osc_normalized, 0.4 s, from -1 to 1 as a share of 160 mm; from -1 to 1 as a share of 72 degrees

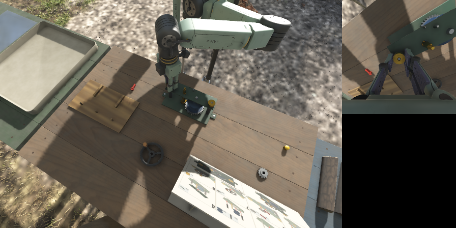R 615 -19 933, 0 0 -100, 64 77 0, 27. Base. Camera 989 116 1496, -39 -14 -91, -29 96 -2

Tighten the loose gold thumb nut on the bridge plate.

[0.000, 0.002, 0.000, -0.003, 0.005, -0.003, 0.36, 0.000, 0.000, 0.000]
